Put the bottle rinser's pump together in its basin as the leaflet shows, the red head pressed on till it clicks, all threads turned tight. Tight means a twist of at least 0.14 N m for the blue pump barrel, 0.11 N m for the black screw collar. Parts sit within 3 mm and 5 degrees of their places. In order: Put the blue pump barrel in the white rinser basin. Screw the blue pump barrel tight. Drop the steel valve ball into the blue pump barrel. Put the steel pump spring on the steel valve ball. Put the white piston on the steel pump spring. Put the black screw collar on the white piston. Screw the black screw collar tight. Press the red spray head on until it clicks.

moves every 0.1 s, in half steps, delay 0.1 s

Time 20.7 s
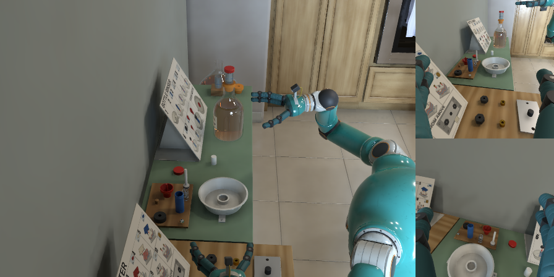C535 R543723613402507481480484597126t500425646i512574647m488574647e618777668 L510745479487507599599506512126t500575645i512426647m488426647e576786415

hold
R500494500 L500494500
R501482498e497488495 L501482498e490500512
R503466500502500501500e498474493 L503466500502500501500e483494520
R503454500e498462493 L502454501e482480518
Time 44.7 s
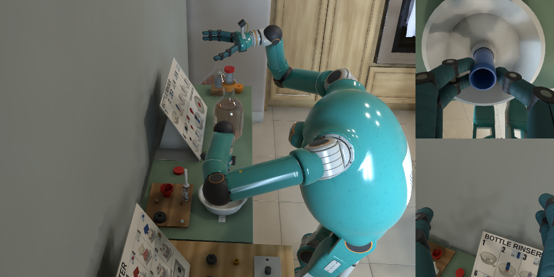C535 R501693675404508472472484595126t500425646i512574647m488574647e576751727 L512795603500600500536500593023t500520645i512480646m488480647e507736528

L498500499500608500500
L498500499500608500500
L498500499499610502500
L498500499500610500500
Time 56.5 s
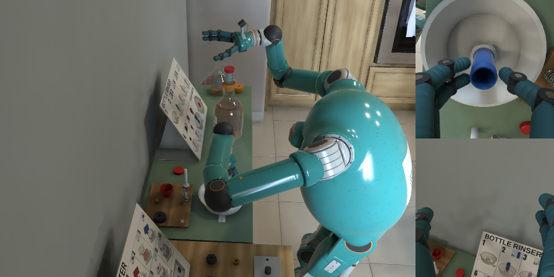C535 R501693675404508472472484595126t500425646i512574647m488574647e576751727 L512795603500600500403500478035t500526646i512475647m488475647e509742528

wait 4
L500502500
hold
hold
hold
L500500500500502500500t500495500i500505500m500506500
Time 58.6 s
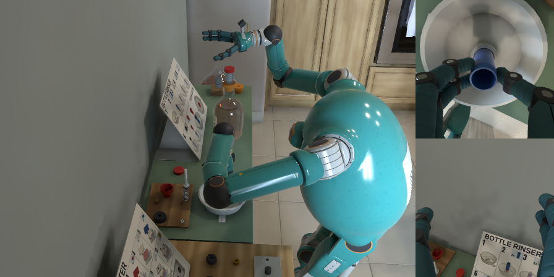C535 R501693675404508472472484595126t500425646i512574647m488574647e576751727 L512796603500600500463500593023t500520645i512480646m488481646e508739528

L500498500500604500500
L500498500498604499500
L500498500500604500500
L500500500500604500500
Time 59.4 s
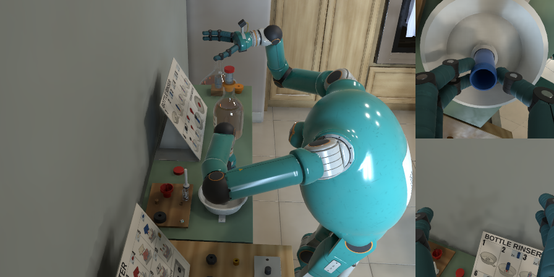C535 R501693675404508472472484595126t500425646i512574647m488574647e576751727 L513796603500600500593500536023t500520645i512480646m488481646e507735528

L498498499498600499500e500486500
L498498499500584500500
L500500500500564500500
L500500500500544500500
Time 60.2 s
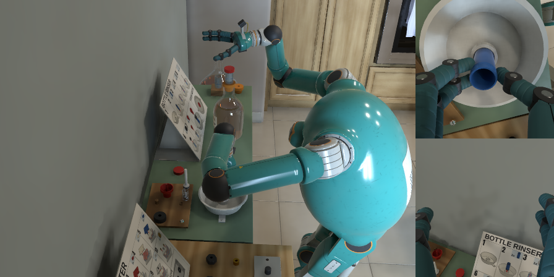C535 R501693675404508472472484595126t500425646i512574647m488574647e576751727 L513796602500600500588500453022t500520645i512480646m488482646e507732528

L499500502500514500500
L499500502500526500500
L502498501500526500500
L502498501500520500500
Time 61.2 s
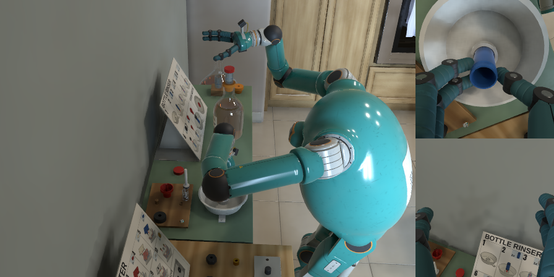C535 R501693675404508472472484595126t500425646i512574647m488574647e576751727 L512796602500600500579500438022t500520645i512479646m488483646e507732528

hold
hold
L500500500500500500500
hold
hold
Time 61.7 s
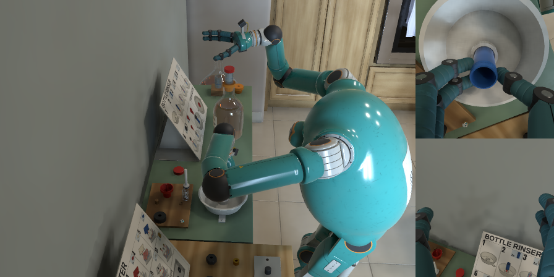C535 R501693675404508472472484595126t500425646i512574647m488574647e576751727 L512796602500600500580500439022t500520645i512479646m488483646e507732528

hold
L502498501500504500500t500487496i500511497m500507498
L502498504t500496499i500503499m500502499
L502498504501504498500t500501500i500499500m500499500
L502496504501504498500t500502500i500498500m500498500
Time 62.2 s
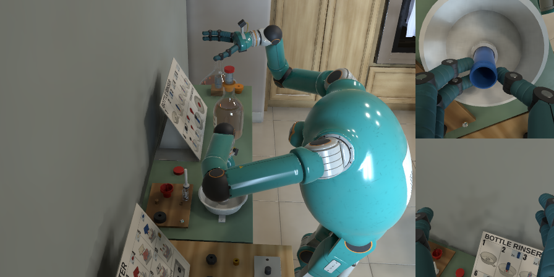C535 R501693675404508472472484595126t500425646i512574647m488574647e576751727 L512796602500600500579500439023t500521645i512479646m488483646e507732528

L503482503t500503500i500497500m500497500
L498466499500498500500t500503500i500496500m500497500
L480452483500486500500i500498500
L459450465500474500500
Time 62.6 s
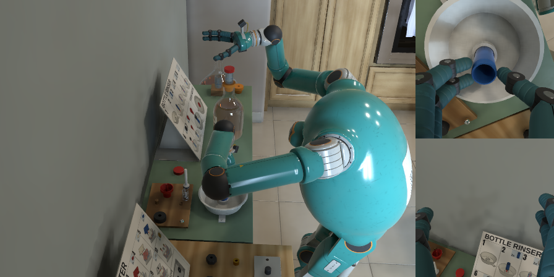C535 R501693675404508472472484595126t500425646i512574647m488574647e576751727 L512792602500600500579500438030t500524646i512476646m488479646e507730527

L438476447500462500500m500497500
L424506435500452500500t500501500m500496500
L421520430500448500500
L422522431500448500500
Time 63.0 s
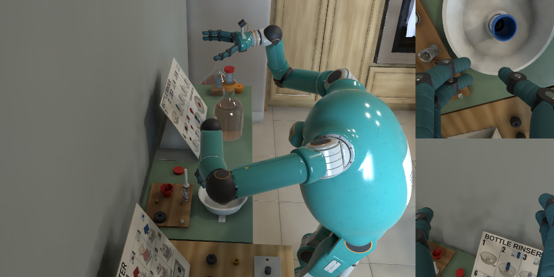C535 R501693675404508472472484595126t500425646i512574647m488574647e576751727 L500787592500600500593500462033t500526646i512475646m488477646e511726517

L421522432500450500500i500499500
L422526434499452502500
L439542448499462502500
L459556465499474502500
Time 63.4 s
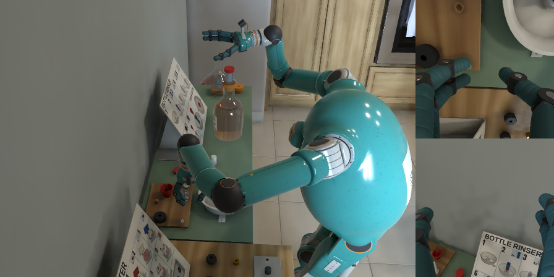C535 R501693675404508472472484595126t500425646i512574647m488574647e576751727 L482792577501600500600499500035t500526646i512474646m488475647e515726510

L480550483499484502500
L494536495
L500518500
L500506500502500501500
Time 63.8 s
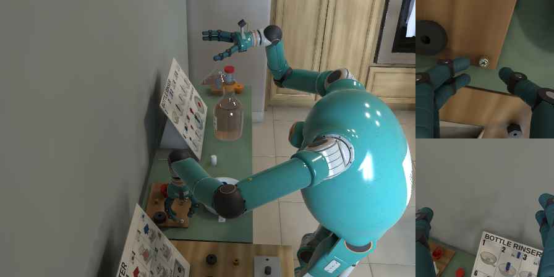C535 R501693675404508472472484595126t500425646i512574647m488574647e576751727 L476802572500600500599500514035t500526646i512474646m488475647e515731509

hold
hold
L502500501t500496500i500504500m500504500
L502504501t500497499i500502500m500502500
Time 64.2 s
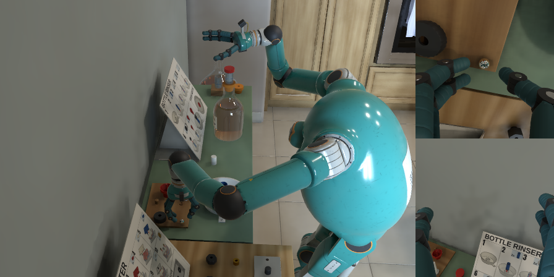C535 R501693675404508472472484595126t500425646i512574647m488574647e576751727 L476803572500600500599500514035t500526646i512474646m488475647e515731509

L502508501t500491498i500506499m500506499
L503510503t500498500i500501500m500501500
L503512503t500493498i500506498m500506498
L502512501t500502501i500499501m500499501
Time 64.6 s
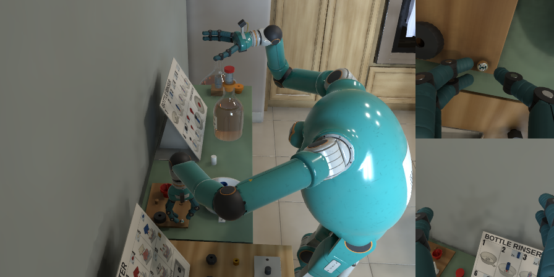C535 R501693675404508472472484595126t500425646i512574647m488574647e576751727 L477805572500600500599500514025t500520645i512478646m488479646e515732509

L500510500t500503501i500500501m500500501e497498503
L500510500m500498501
L500510500
L500512500
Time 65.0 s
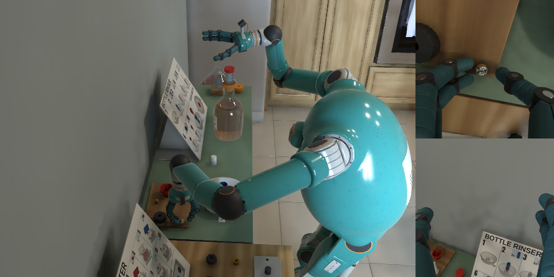C535 R501693675404508472472484595126t500425646i512574647m488574647e576751727 L477808572500600500599500514027t500522645i512478647m488479647e515732510

L498512499
L498512499
L500500500
hold
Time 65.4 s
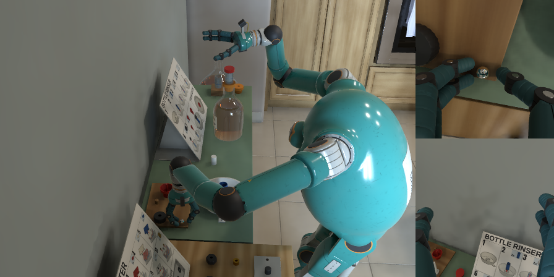C535 R501693675404508472472484595126t500425646i512574647m488574647e576751727 L477809572499600500599501514026t500523645i512480646m488479646e515733510

Li500499500
hold
hold
hold
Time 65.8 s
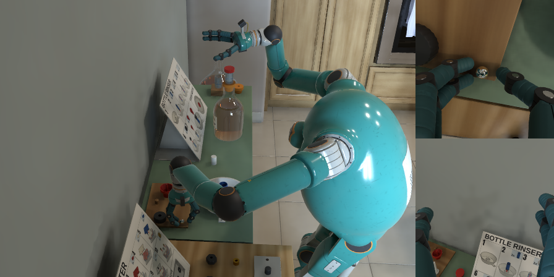C535 R501693675404508472472484595126t500425646i512574647m488574647e576751727 L477809572500600500599500514027t500523645i512479646m488479646e515733510

Lt500497500i500503500m500503500
Lt500495500i500505500m500505500
Lt500495500
Lt500495500i500505500m500505500
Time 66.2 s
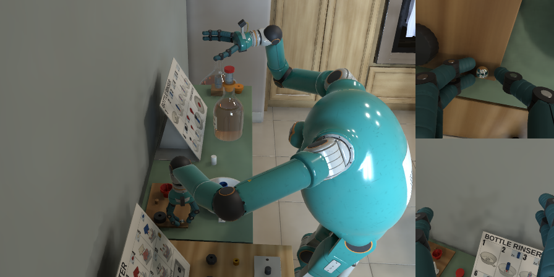C535 R501693675404508472472484595126t500425646i512574647m488574647e576751727 L477809572500600500599500514021t500519645i512481646m488482646e515733510

Lt500495500i500505500m500505500
Lt500500499i500505500m500505500
Lt500501499i500505500m500505500
Li500505500m500505500
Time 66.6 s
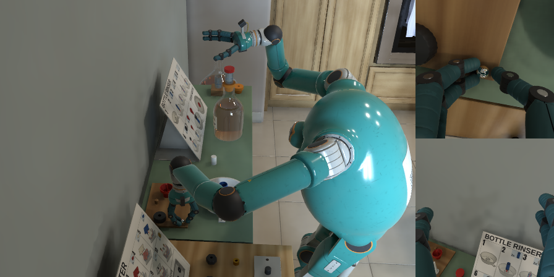C535 R501693675404508472472484595126t500425646i512574647m488574647e576751727 L477809572500600500599500514013t500517645i512487647m488487647e515733510

Lt500501500i500505500m500505500
Li500505500m500505500
Li500505500m500505500
Lt500499500i500501500m500501500
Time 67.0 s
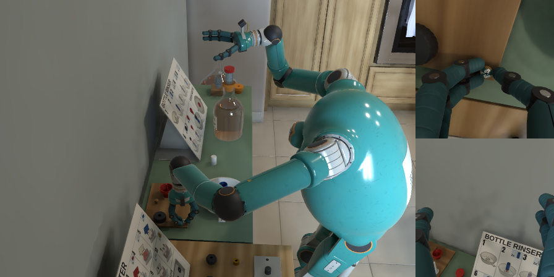C535 R501693675404508472472484595126t500425646i512574647m488574647e576751727 L477809572500600500599500514009t500519645i512492647m488492647e515733510

Lt500495499i500502499m500502499
Lt500492497i500504497m500504497
L500498500t500492497i500505497m500505497
L500486500t500492497i500506497m500506497
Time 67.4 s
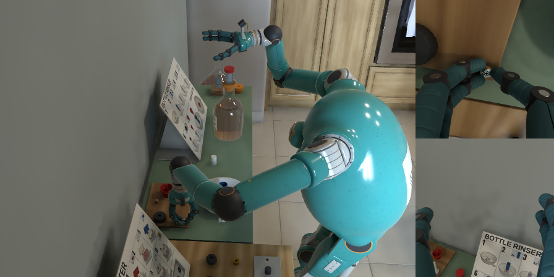C535 R501693675404508472472484595126t500425646i512574647m488574647e576751727 L477809572500600500599500514006t500517645i512493646m488494646e515733510

L503470503500498500500m500505498
L517450514500492500500
L535436530500484500500
L553444548500476500500
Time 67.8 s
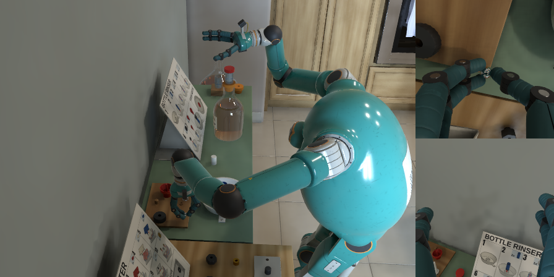C535 R501693675404508472472484595126t500425646i512574647m488574647e576751727 L480801574500600500598500518005t500516645i512493646m488494646e515730509

L569460561500470500500
L575468564498466499500
L575468564498466499500
L573468565501468498500
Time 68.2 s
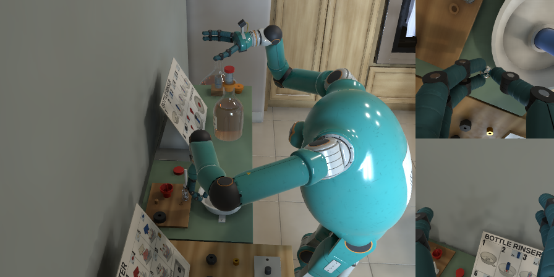C535 R501693675404508472472484595126t500425646i512574647m488574647e576751727 L495791587499600500592501540005t500516645i512493646m488494646e513728514

L575470564501468498500
L567482557500474500500e480496551
L555498547500482500500
L533514529501488498500
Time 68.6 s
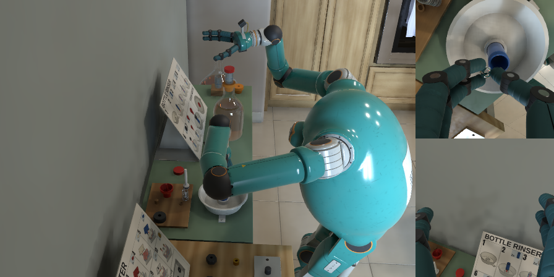C535 R501693675404508473472484595126t500425646i512574647m488574647e576751727 L510786601499600500581501558005t500516645i512493646m488494646e508727524

L512524510
L502518501
hold
hold
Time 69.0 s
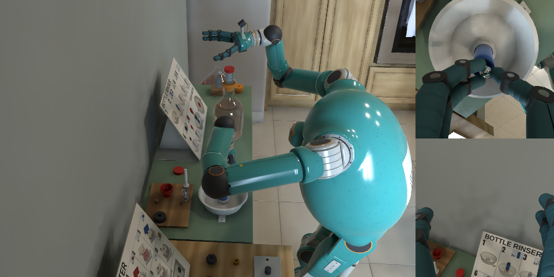C535 R501693675404508472472484595126t500425646i512574647m488574647e576751727 L513790603500600500579500561005t500516645i512493646m488494646e507730528

Lt500494498i500505498m500504499
L498500499500498500500t500498499i500502499m500501499
Lt500501500i500499500m500499500
L500496500t500502500i500498500m500498500
L500486500500500503500t500503500i500497500m500497500
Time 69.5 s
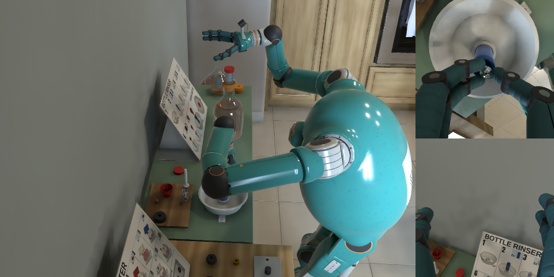C535 R501693675404508472472484595126t500425646i512574647m488574647e576751727 L513790603500600500578500562008t500517645i512492646m488493646e507730528

L493476499502496507500t500504500i500496500m500496500
L467482496508486518500t500511500i500484500m500484500
L441496492515474529500i500484501m500484501
L434508488521466537500t500505501m500486501
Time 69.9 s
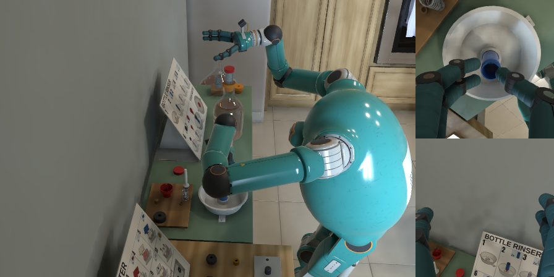C535 R501693675404508472472484595126t500425646i512574647m488574647e576751727 L507786602490599504573505568024t500525645i512483646m488484646e507727526

L434512491526464541500i500494500
L434516491530464539500m500497500
L436520492533466539500
L447534497530474533500i500499500
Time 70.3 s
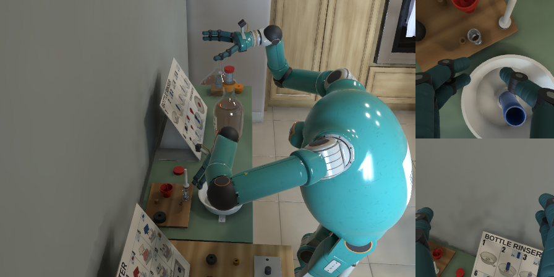C535 R501693675404508472472484595126t500425646i512574647m488574647e576751727 L492789601459590517550506587036t500527646i512475646m488474647e511730517

L461546503522482524500
L474540506514488515500
L485528505
L495516503
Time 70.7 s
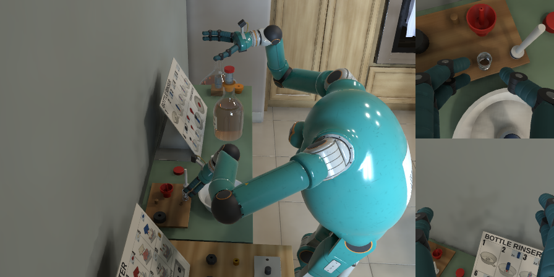C535 R501693675404508472472484595126t500425646i512574647m488574647e576751727 L484797601444580523538500593036t500527646i512474646m488474647e514740514

L499506502
hold
hold
L496504502
L493510505
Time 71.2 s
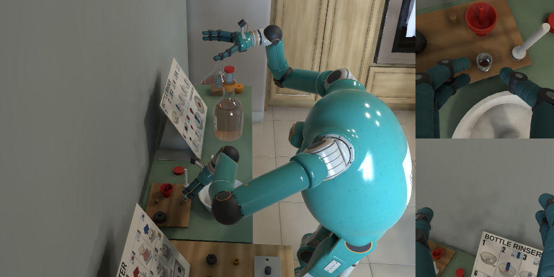C535 R501693675404508472472484595126t500425646i512574647m488574647e576751727 L483798602444579523538500593036t500527646i512474646m488474647e514741514

L486520507
L481526507
L484524507e497508510
L488518505e496504507
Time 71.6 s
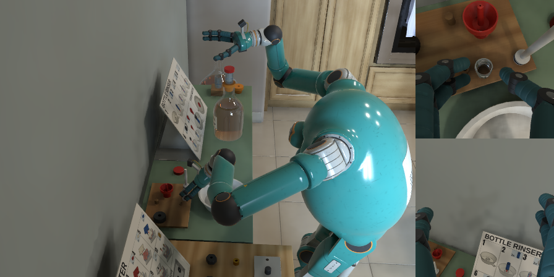C535 R501693675404508473472484595126t500425646i512574647m488574647e576751727 L480803603444580523538500593036t500527646i512474646m488474647e514744516

L492510503
hold
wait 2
Lt500495500i500504500m500504500
Lt500494500i500505500m500505500
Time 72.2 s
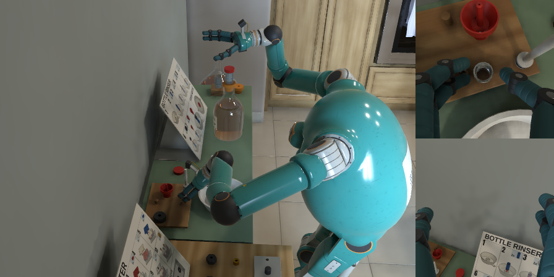C535 R501693675404508472472484595126t500425646i512574647m488574647e576751727 L478805604444579523538500593036t500527646i512474646m488474647e513744517

Lt500494500m500505500
Lt500494500i500505500m500505500
Lt500494500i500505500m500505500
Lt500494500m500505500
